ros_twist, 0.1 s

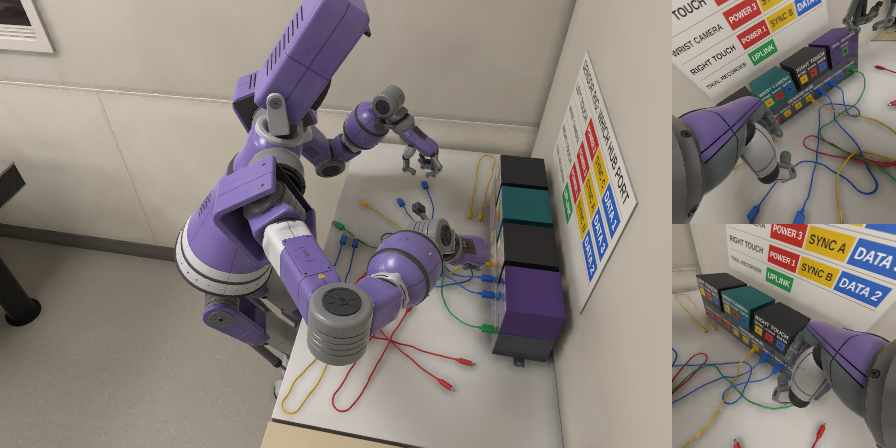R 448 -180 188, 1 34 -94, 100 6 4, 12, tips 17 28 107, 17 66 108, 7 43 74, -10 40 66. L 421 153 169, -2 -17 -98, -89 45 -6, 14, tips 17 -26 107, 17 -68 108, 6 -43 74, -10 -40 66. Base. Camera 145 -925 1041, 3 72 -69, 100 -6 -3

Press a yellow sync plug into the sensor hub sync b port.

right_twist: {linear: {x: 0.000, y: 0.000, z: 0.000}, angular: {x: 0.00, y: 0.00, z: 0.00}}
right_gripper: {position: 0.012}
right_thumb: {thumb_x: 0.000, thumb_y: 0.000, thumb_z: 0.000}
right_index: {index_x: 0.000, index_y: 0.000, index_z: 0.000}
right_middle: {middle_x: 0.000, middle_y: 0.000, middle_z: 0.000}
right_ring: {ring_x: 0.000, ring_y: 0.000, ring_z: 0.000}
left_twist: {linear: {x: 0.000, y: 0.000, z: 0.000}, angular: {x: 0.00, y: 0.00, z: 0.00}}
left_gripper: {position: 0.014}
left_thumb: {thumb_x: 0.000, thumb_y: 0.000, thumb_z: 0.000}
left_index: {index_x: 0.000, index_y: 0.000, index_z: 0.000}
left_middle: {middle_x: 0.000, middle_y: 0.000, middle_z: 0.000}
left_ring: {ring_x: 0.000, ring_y: 0.000, ring_z: 0.000}
cmd_vel: {linear: {x: 0.000, y: 0.000}, angular: {z: 0.00}}
